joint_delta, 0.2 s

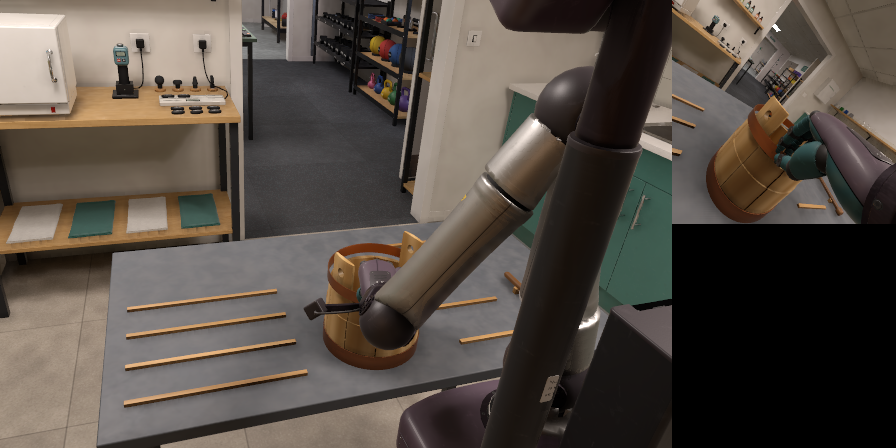R joints -51 8 15 142 -84 72 145, 352 145 167, 50 -21 -84, 80 -26 54, 0, tips 16 42 124, 21 55 126, 5 53 125, -12 54 121, -28 51 109. Torso joints 670. Base. Camera -364 478 729, 83 -30 -47, -31 -95 7

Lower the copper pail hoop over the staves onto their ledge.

R498512500503492506518501t498531484i498475487m500492496r501495498l500500500 B500500500
